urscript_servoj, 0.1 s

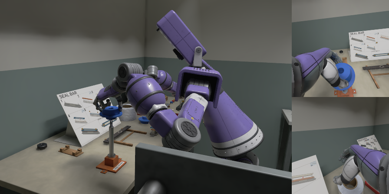R joints 68 56 -25 133 16 -98 106, 553 -302 259, 69 15 -71, 44 -86 25, 56, tips 15 12 124, 24 82 125, 6 83 125, -10 41 66. L joints 35 70 27 128 87 -84 48, 422 290 266, 4 -45 -89, -100 -8 0, 62, tips 16 -8 124, 24 -82 125, 6 -87 125, -10 -43 56. Torso joints 384. Base. Camera 58 1175 533, 23 -95 -22, -97 -24 2
servoj([1.1893, 0.9816, -0.4301, 2.3129, 0.2748, -1.7127, 1.8586]) # right
rq_move(107) # right
set_thumb([0.015, 0.012, 0.124]) # right
set_index([0.024, 0.082, 0.125]) # right
set_middle([0.006, 0.083, 0.125]) # right
set_ring([-0.010, 0.041, 0.066]) # right
servoj([0.6180, 1.2229, 0.4757, 2.2411, 1.5178, -1.4641, 0.8317]) # left
rq_move(91) # left
set_thumb([0.016, -0.008, 0.124]) # left
set_index([0.024, -0.082, 0.125]) # left
set_middle([0.006, -0.087, 0.125]) # left
set_ring([-0.010, -0.043, 0.056]) # left
set_torso([0.384])
set_base([0.000, 0.000, 0.0000])

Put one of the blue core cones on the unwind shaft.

servoj([1.1883, 0.9820, -0.4299, 2.3131, 0.2740, -1.7116, 1.8591]) # right
set_thumb([0.015, 0.011, 0.124]) # right
servoj([0.6031, 1.2145, 0.4684, 2.2562, 1.4929, -1.4605, 0.8322]) # left
rq_move(130) # left
set_thumb([0.018, -0.032, 0.121]) # left
set_index([0.023, -0.070, 0.124]) # left
set_middle([0.006, -0.075, 0.123]) # left
set_ring([-0.010, -0.042, 0.056]) # left
